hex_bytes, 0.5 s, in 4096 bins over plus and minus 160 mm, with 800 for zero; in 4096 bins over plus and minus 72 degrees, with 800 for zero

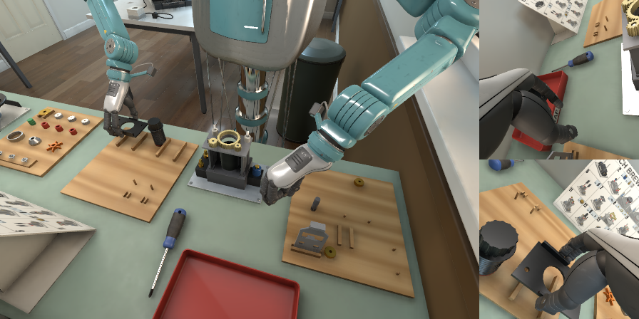R -357 488 586, 0 100 -1, -32 -1 -95, 66, tips 15 4 125, 21 85 126, 4 86 125. L 89 425 280, 0 100 0, 90 0 43, 22, tips 16 -21 125, 15 -72 125, 7 -44 74. Base. Camera 567, 0 74 67, 100 -1 0

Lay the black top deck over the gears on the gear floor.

BB885B39080480A7F4777800800800800800800800800800800800800800800800C58800800800800800800800800800800800800
